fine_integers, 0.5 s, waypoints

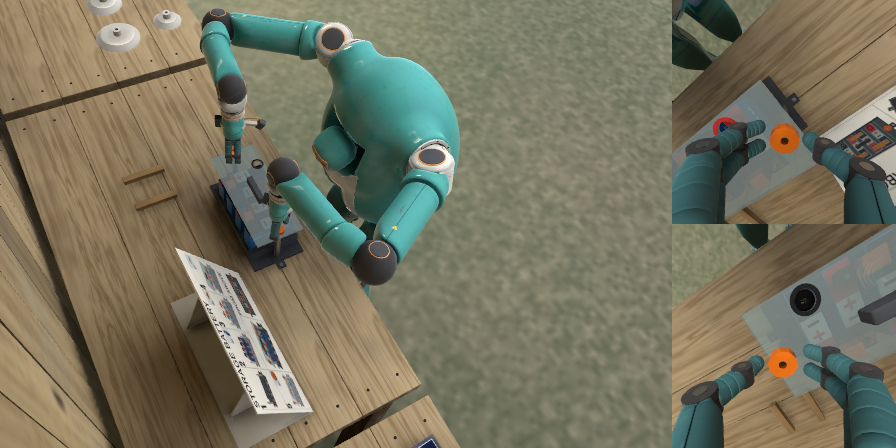R 364 -163 157, 0 0 -100, 45 89 0, 42, tips 0 -31 146, 12 29 146, -12 29 147. L 364 112 156, 1 0 -100, 65 76 1, 40, tips 0 29 145, 12 -28 147, -12 -28 147. Base. Camera 764 818 1493, -34 -41 -84, -87 48 11
36396,-16272,15731,7241,30563,47,4243,0,-3064,14589,1152,2863,14639,-1152,2915,14687,36377,11155,15629,10934,29376,45,3974,0,2897,14546,1151,-2808,14674,-1151,-2766,14670,0,0,0

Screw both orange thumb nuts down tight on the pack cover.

36365,-16211,15741,12192,29032,-32,986,0,-1479,14247,1151,1646,14435,-1151,1618,14409,36383,11181,15643,15333,27333,45,2539,0,2063,14573,1151,-1971,14673,-1152,-1969,14674,4,0,-1
